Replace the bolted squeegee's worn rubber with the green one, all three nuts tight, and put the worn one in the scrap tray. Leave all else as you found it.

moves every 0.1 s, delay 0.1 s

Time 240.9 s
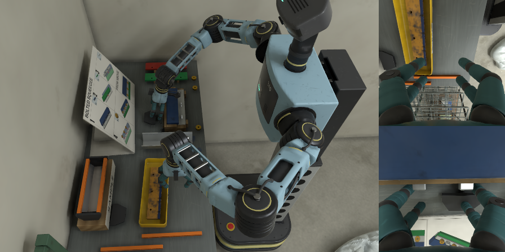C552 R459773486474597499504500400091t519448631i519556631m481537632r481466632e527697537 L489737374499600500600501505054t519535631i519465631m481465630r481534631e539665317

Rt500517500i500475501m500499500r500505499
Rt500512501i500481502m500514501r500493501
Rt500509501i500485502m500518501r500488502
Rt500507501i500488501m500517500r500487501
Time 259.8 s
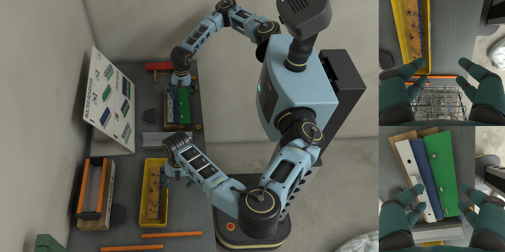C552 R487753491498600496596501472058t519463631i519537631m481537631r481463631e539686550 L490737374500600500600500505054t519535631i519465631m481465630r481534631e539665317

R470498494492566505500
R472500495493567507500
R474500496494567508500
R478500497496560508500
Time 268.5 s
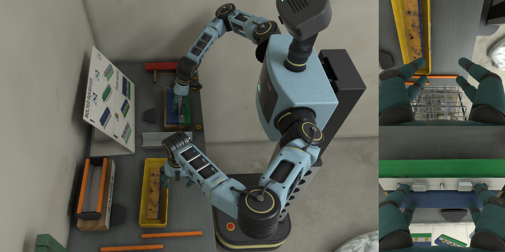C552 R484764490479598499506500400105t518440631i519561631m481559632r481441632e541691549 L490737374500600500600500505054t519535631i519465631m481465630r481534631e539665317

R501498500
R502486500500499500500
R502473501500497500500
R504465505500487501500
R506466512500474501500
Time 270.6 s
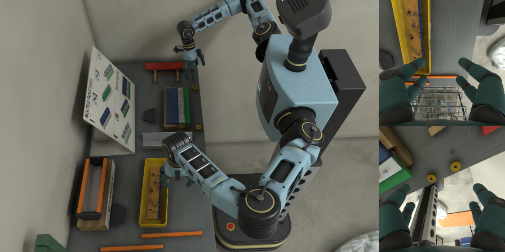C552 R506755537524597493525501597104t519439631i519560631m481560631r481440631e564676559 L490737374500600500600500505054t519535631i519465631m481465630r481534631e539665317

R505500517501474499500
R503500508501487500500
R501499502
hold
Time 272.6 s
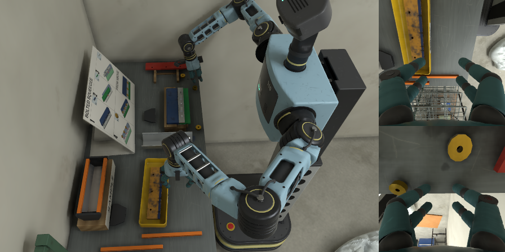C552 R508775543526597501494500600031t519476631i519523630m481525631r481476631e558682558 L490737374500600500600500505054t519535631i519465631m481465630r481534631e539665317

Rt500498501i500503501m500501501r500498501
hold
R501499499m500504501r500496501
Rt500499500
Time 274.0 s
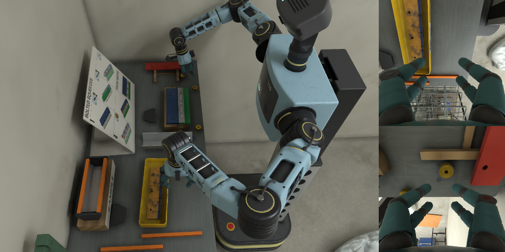C552 R495769546526597501494501600034t519475631i519525631m481525631r481475631e551686555 L489737374500600500600500505054t519535631i519465631m481465630r481534631e539665317

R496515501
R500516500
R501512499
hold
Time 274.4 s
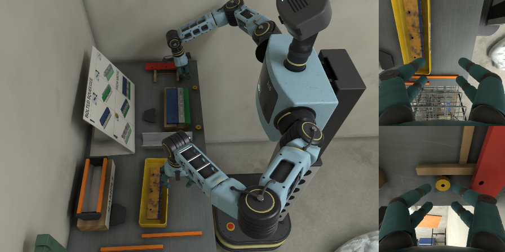C552 R493774547526597501494501600034t519475631i519525631m481525631r481475631e549689554 L490737374500600500600500505054t519535631i519465631m481465630r481534631e539665317

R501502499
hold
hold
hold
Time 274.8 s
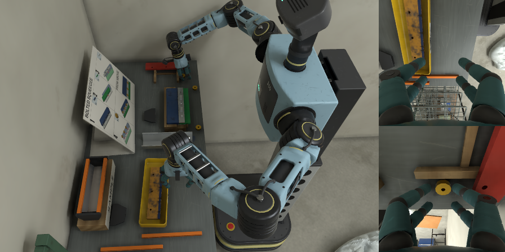C552 R494775547526597501494500600034t519475631i519525631m481525631r481475631e549689554 L490737374500600500600500505054t519535631i519465631m481465630r481534631e539665317

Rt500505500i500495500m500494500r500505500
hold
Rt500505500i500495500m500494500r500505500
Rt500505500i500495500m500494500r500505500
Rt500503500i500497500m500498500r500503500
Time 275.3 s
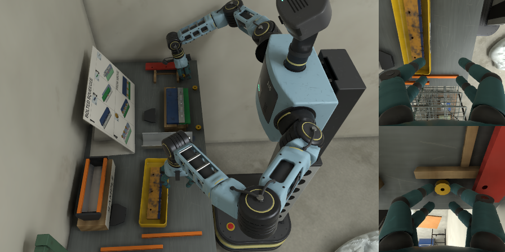C552 R493775547526597501494500600024t519480631i519520631m481519631r481480631e549689554 L490737374500600500600500505054t519535631i519465631m481465630r481534631e539665317

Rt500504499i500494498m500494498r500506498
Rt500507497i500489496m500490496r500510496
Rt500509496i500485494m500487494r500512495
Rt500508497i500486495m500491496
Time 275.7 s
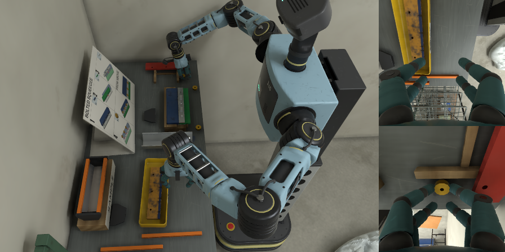C552 R493775547526597501494500600020t519483631i519518631m481511629r481488629e549689554 L490737374500600500600500505054t519535631i519465631m481465630r481534631e539665317

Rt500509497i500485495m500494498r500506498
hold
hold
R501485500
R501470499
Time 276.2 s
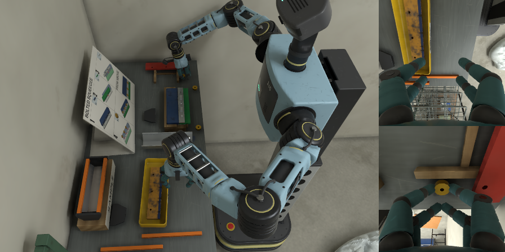C552 R493774547526597501494500600019t519483630i519518631m481506627r481493627e549689554 L490737374500600500600500505054t519535631i519465631m481465630r481534631e539665317

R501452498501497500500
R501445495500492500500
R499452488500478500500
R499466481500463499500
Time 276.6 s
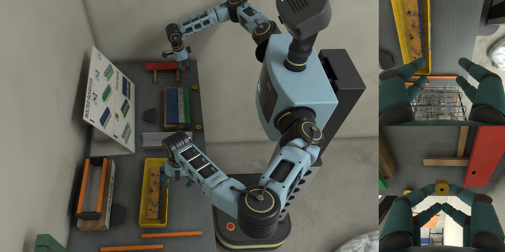C552 R493758546525597504486500599019t519483630i519518631m481506627r481493627e553683556 L490737374500600500600500505054t519535631i519465631m481465630r481534631e539665317

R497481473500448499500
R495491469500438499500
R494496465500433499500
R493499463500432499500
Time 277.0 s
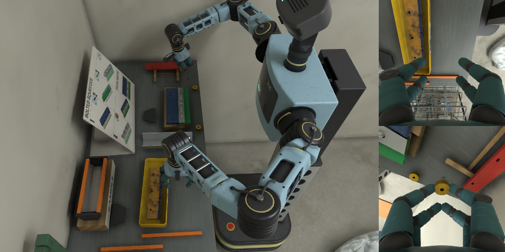C552 R491754537518597518429500571019t519483630i519518631m481506627r481493627e551683556 L489737374500600500600500505054t519535631i519465631m481465630r481534631e539665317

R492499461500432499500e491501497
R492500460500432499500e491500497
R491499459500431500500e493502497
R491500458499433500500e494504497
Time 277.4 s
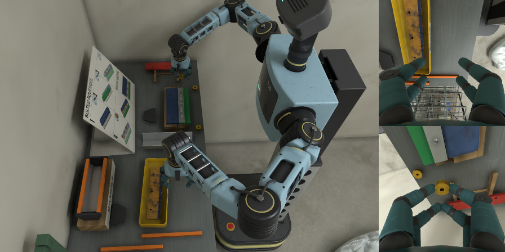C552 R488754524500596526400500501019t519483630i519518631m481506627r481493627e548684555 L490737374500600500600500505054t519535631i519465631m481465630r481534631e539665317

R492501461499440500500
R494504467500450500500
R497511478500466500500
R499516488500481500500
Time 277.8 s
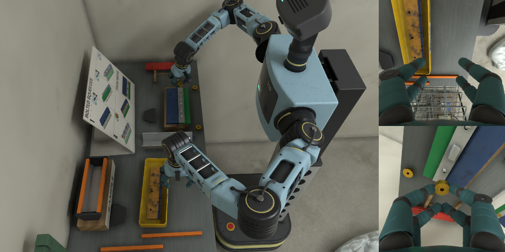C552 R485755513485596522418500443019t519483630i519518631m481506627r481493627e547686554 L490737374500600500600500505054t519535631i519465631m481465630r481534631e539665317

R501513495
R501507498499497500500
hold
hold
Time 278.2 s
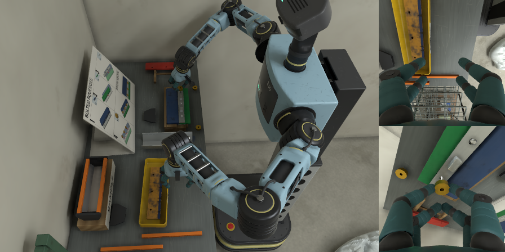C552 R485759512484597520422500437019t519483630i519518631m481506627r481493627e546687553 L490737374500600500600500505054t519535631i519465631m481465630r481534631e539665317

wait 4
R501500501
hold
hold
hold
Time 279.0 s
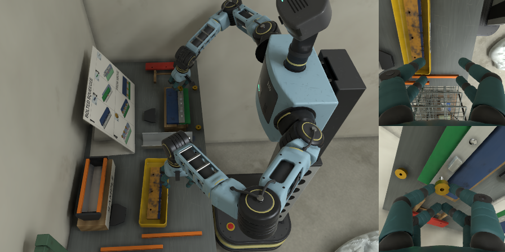C552 R485759512484597520422500437019t519483630i519518631m481506627r481493627e547687553 L490737374500600500600500505054t519535631i519465631m481465630r481534631e539665317

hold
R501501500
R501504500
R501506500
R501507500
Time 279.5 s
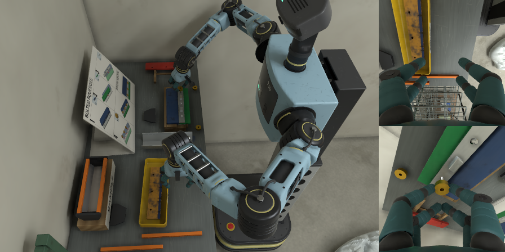C552 R485760512484597520422500437019t519483630i519518631m481506627r481493627e546687553 L490737374500600500600500505054t519535631i519465631m481465630r481534631e539665317

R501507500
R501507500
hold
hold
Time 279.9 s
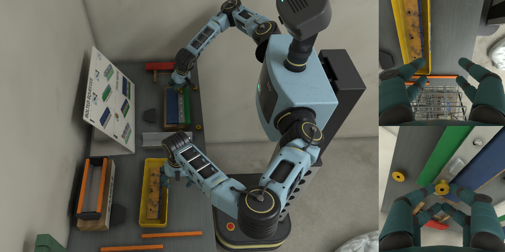C552 R485763512484597520422500437019t519483630i519518631m481506627r481493627e546688553 L490737374500600500600500505054t519535631i519465631m481465630r481534631e539665317

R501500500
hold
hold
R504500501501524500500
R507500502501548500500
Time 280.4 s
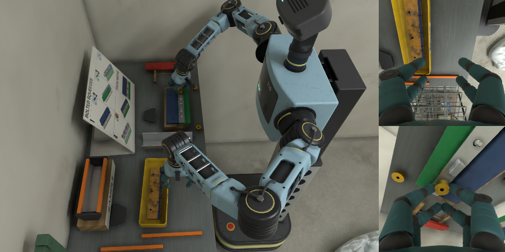C552 R485763512485597521419500441019t519483630i519518631m481506627r481493627e546688553 L490737374500600500600500505054t519535631i519465631m481465630r481534631e539665317

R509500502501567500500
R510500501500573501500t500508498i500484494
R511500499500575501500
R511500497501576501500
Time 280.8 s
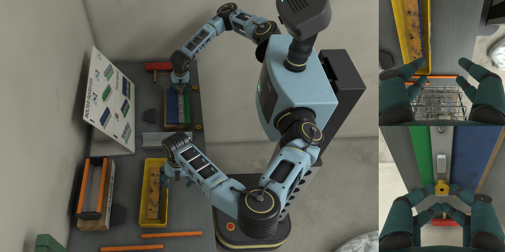C552 R488763513504597525401500515019t519483631i519518631m481506627r481493627e541692550 L490737374500600500600500505054t519535631i519465631m481465630r481534631e539665317

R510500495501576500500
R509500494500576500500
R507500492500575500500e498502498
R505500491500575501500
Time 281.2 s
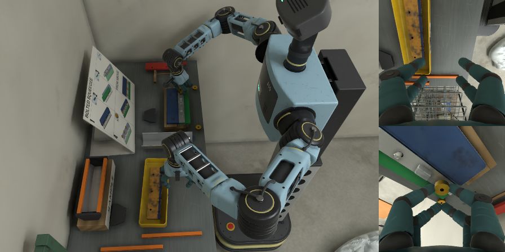C552 R491763511522597513447500585019t519483631i519518631m481506627r481493627e540694548 L490737374500600500600500505054t519535631i519465631m481465630r481534631e539665317

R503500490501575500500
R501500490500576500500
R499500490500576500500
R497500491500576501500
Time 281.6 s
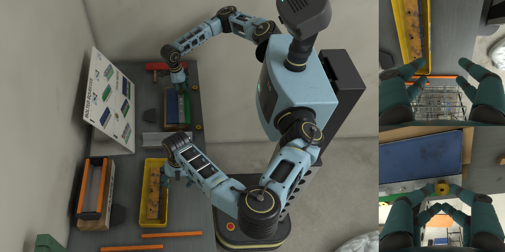C552 R492763507525597492530500596019t519483631i519518631m481506627r481493627e543693550 L490737374500600500600500505054t519535631i519465631m481465630r481534631e539665317

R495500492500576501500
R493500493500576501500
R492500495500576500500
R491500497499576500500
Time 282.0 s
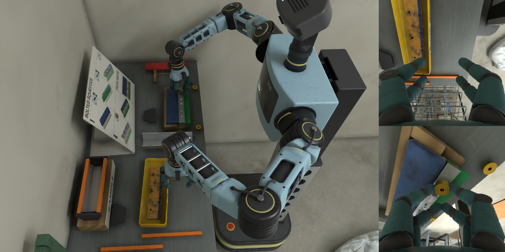C552 R489763504510597477592500540019t519483631i519518631m481506627r481493627e549691553 L490737374500600500600500505054t519535631i519465631m481465630r481534631e539665317

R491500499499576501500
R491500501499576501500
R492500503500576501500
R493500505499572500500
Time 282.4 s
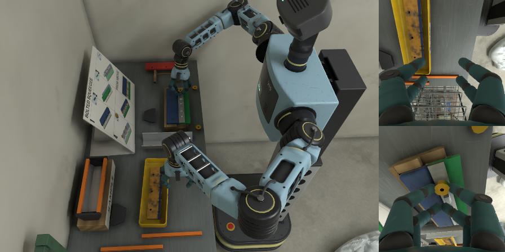C552 R486763505489597478590501456019t519483631i519518631m481506627r481493627e554687556 L490737374500600500600500505054t519535631i519465631m481465630r481534631e539665317

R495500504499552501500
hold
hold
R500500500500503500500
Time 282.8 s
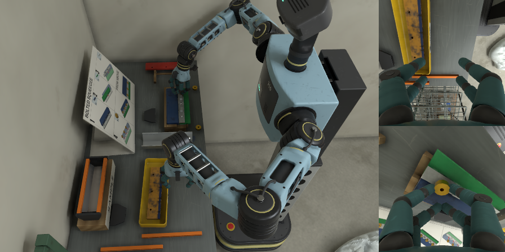C552 R484763506479597484562500421019t519483631i519518631m481506627r481493627e555686556 L490737374500600500600500505054t519535631i519465631m481465630r481534631e539665317

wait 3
Rt500504499i500492498m500499500r500501500
Rt499500500i500501500m500499500r500499500
Rt500498500i500502500m500502500r500498500
Rt500496500i500504500m500504500r500496500
Rt500493500i500506500m500512502r500490502
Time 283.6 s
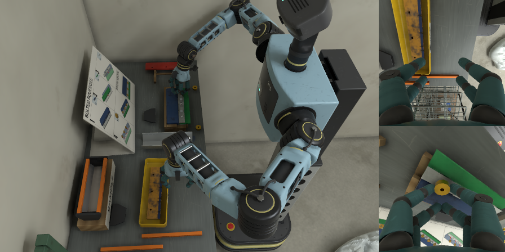C552 R484763506479597484561500421023t518481631i519520631m481507628r481491628e555687556 L490737374500600500600500505054t519535631i519465631m481465630r481534631e539665317

Rt500495500i500506500m500514503r500488503
R502499500i500502500m500512503r500489503
Rm500508502r500492502
R502497499501498499500m500505501
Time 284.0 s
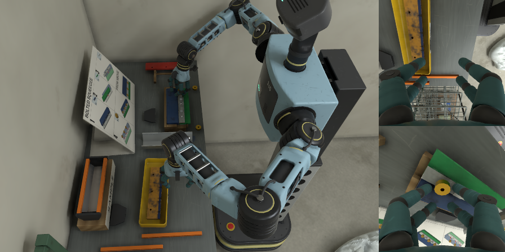C552 R484763506479597484561500421033t518476631i519525631m481520630r481479630e555686556 L490737374500600500600500505054t519535631i519465631m481465630r481534631e539665317

R501493499502495497500
R501489498504493495500m500502500
R501487498505492495500r500499500
R502489498504493495500
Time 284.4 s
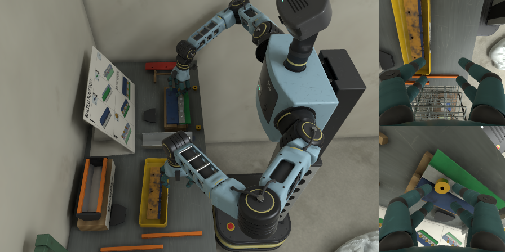C552 R484761506483598486565500424033t518476631i519525631m481524631r481476631e554687556 L490737374500600500600500505054t519535631i519465631m481465630r481534631e539665317

hold
hold
R501498500501499500500
hold
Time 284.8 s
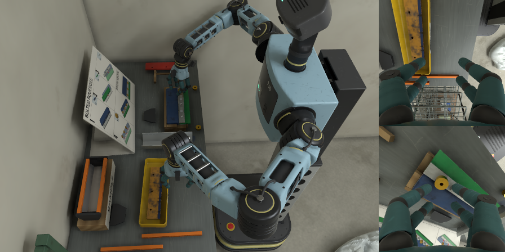C552 R484759505488598488569500427033t518476631i519525631m481524631r481476631e553688555 L490737374500600500600500505054t519535631i519465631m481465630r481534631e539665317

hold
R503499498501478499500t500505500i500495500m500495500r500505500
R506499496501455499500
R508499495502437498500t500505500i500495500r500505500e491501497
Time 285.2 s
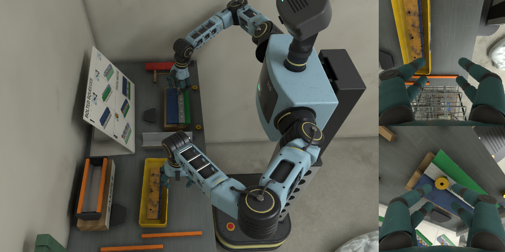C552 R485759505489599488577500436028t518478631i519522631m481522631r481478631e552688555 L490737374500600500600500505054t519535631i519465631m481465630r481534631e539665317

R510499496502431499500t500505500i500495500m500495500r500505500
R510499498503429499500t500505500i500495500m500495500r500505500
R511499500503428500500t500505500i500495500m500495500r500505500
R511499502503428500500t500505500i500495500m500495500r500505500
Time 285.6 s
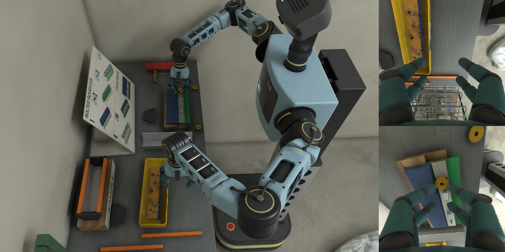C552 R488759504501599486600500507016t518484631i519517631m481517631r481484631e549689554 L490737374500600500600500505054t519535631i519465631m481465630r481534631e539665317

R510499504502428501500t500505500i500495500m500495500r500505500
R509499506502429501500t500505500i500495500m500495500r500505500
R507499508501429501500t500505500i500495500m500495500r500505500
R506499509501429500500t500505500i500495500m500495500r500505500
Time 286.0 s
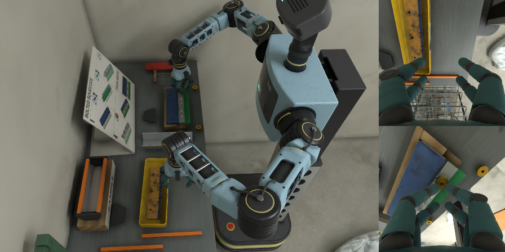C552 R491758506508599493563500577004t518490631i519511631m481511631r481489631e548689553 L490737374500600500600500505054t519535631i519465631m481465630r481534631e539665317

R504500510500428500500t500505500i500495500m500495500r500505500
R502500510500428499500i500495500m500495500r500505500
R500501510500428499500t500511494i500483491m500484492r500516492
R497500509500428499500t500525483i500463472m500464473r500536473
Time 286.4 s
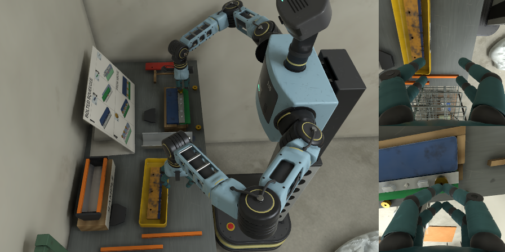C552 R492759509510599501487500599000t518494632i519507632m481507631r481494632e547689553 L490737374500600500600500505054t519535631i519465631m481465630r481534631e539665317

R495500509500428500500t500536469i500452448m500453449r500547449
R494500507500428500500t500538465i500451439m500453441r500548440
R493500506500429500500i500452440r500547441
R492500504500429500500t501536467
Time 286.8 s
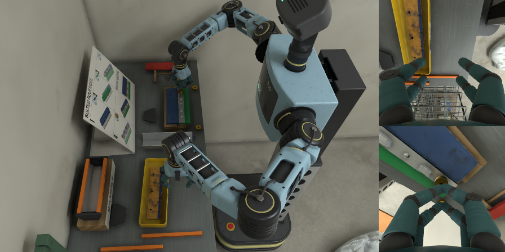C552 R490759512506599508419500559000t518498629i519506631m481504630r481496630e547689553 L490737374500600500600500505054t519535631i519465631m481465630r481534631e539665317

R491500502500428499500
R491501500500428499500
R491501498500432500500e499495501
R494505498500451500500
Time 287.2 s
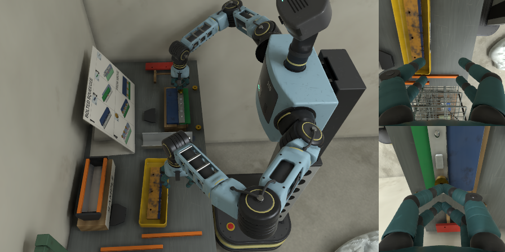C552 R487759513499599510402500482000t519498629i519506631m481504630r481496630e547688553 L490737374500600500600500505054t519535631i519465631m481465630r481534631e539665317

R498509499500477500500
R504509501500515500500
R508507502500546500500
R511507501501568500500i500452440
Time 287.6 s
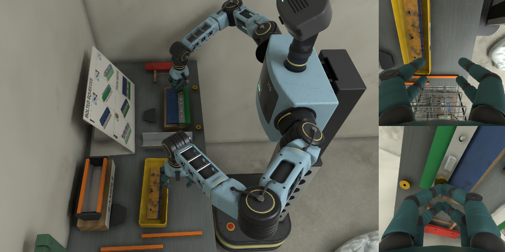C552 R486760512496599509407500462000t519497629i519505631m481504630r481496630e547688553 L490737374500600500600500505054t519535631i519465631m481465630r481534631e539665317

R512507500501577500500t500536467
R512507499501580500500i500452441
R511506497501581500500
R510506495501581499500
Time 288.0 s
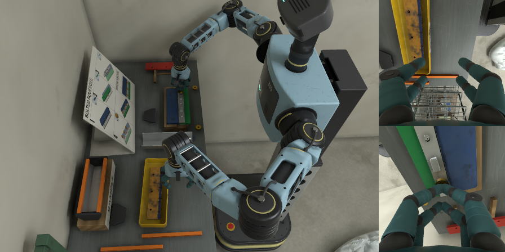C552 R489760512504600509410499543000t519497629i519505630m481504630r481496630e547689553 L490737374500600500600500505054t519535631i519465631m481465630r481534631e539665318

R509506493501581499500
R507506492501581499500
R505506491500581499500
R502506490500581499500
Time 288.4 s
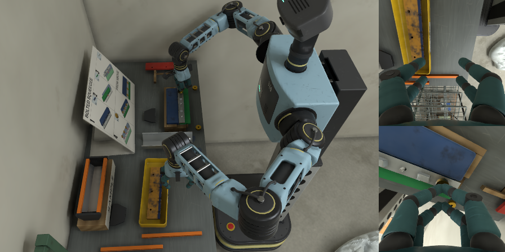C552 R491760509509600502478500597000t519497629i519505630m481504630r481496630e547690553 L490737373500600500600500505054t519535631i519465631m481465630r481534631e539665317

R500506490500581499500
R498506491499581499500
R496506492499581499500e501501500
R495506493498581499500e501500500
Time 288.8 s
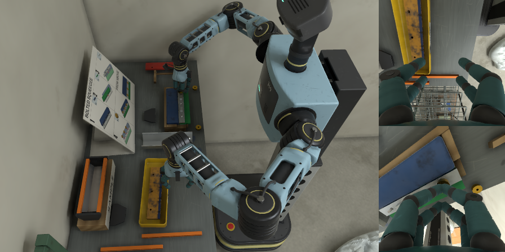C552 R490760505506600494562501578000t519497629i519505630m481504630r481496630e548691553 L490737374500600500600500505054t519535631i519465631m481465630r481534631e539665317

R493506495498581499500
R492506497498581499500
R491506498498581499500
R492506501498581500500
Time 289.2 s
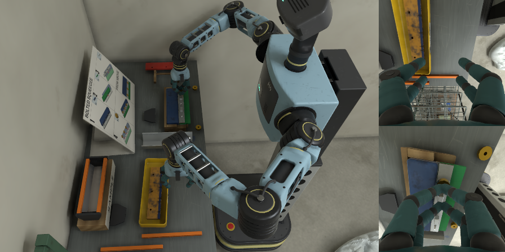C552 R487760505499600491600501500000t519497629i519505630m481504630r481496630e549690553 L490737374500600500600500505054t519535631i519465631m481465630r481534631e539665318

R492506503498581500500
R493506505498581501500
R493506506498581501500
R495506508499581501500
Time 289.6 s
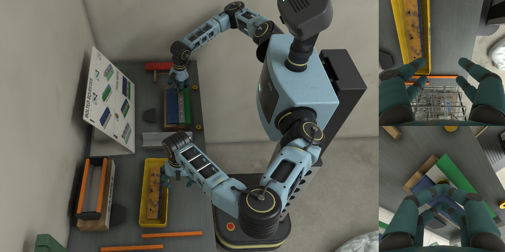C552 R484760506492600495562501421000t519497629i519505630m481504630r481496630e549691553 L490737374500600500600500505054t519535631i519465631m481465630r481534631e539665318

R497506509499581502500
R499506510499581502500
R501506510500577502500e499503499
R501506507500556502500
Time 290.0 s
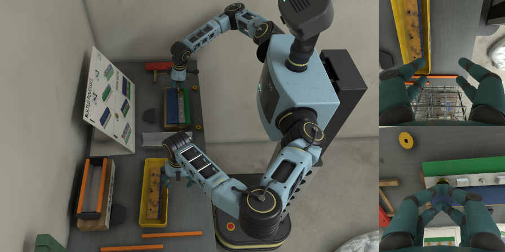C552 R484761509491600503477500403000t519496629i519505630m481504630r481496630e549693553 L490737374500600500600500505054t519535631i519465631m481465630r481534631e539665318

hold
R500506502500513501500
Ri500453442
hold
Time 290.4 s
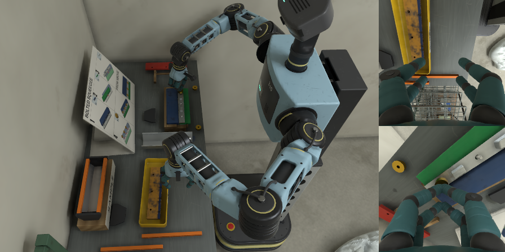C552 R484761511492600506443500418000t519496629i519504630m481504630r481496630e549693553 L490737374500600500600500505054t519535631i519465631m481465630r481534631e539665318

R499506501
hold
R499503499501488501500t500535472i500455451m500455451r500545450
R497498496501464501500t500531477i500458460m500459460r500542459
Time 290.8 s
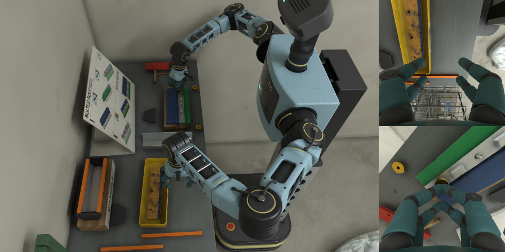C552 R484761511492600505443500418000t519496629i519504630m481504630r481496630e549693553 L490737374500600500600500505054t519535631i519465631m481465630r481534631e539665318

R497496493501441501500t500527482i500462469m500463469r500537468
R499496490500427500500t500523486i500466475m500467475r500533475
R502496489500422500500t500521488i500468477m500470478r500531478
R505497488500421500500t500519489i500469479m500471480r500529480
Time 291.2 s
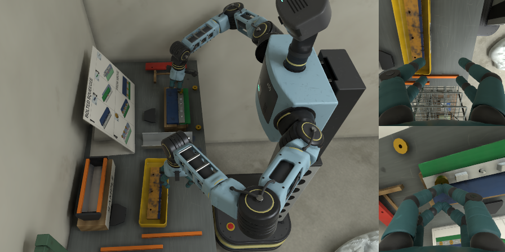C552 R483760508490600500503500400000t518497629i519506631m481505630r481495631e549691553 L489737374500600500600500505054t519535631i519465631m481465630r481534631e539665317

R507499489500421500500t500518490i500471481m500473482r500528481
R508500491500421500500i500472482m500474483r500527482
R510500493500421500500t500517491m500474484r500526483
R511500495499421500500i500473483m500475484r500526484
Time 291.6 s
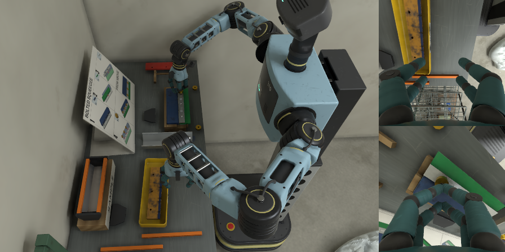C552 R485759505494600492580500440000t518496630i519506631m481505630r481495631e549691554 L490737374500600500600500505054t519535631i519465631m481465630r481534631e539665317

R513499498500421499500r500525484
R513499500500420499500t500517491m500475484
R512499503500420499500i500474484m500476485
R511500505500420499500t500516491e494498498
